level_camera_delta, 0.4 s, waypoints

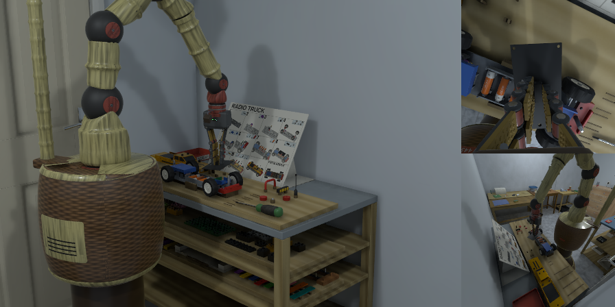R -54 575 2194, 0 100 0, 93 0 -36, 11. Camera 697, 0 25 97, 100 1 0

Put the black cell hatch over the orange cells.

R472498496501434501489
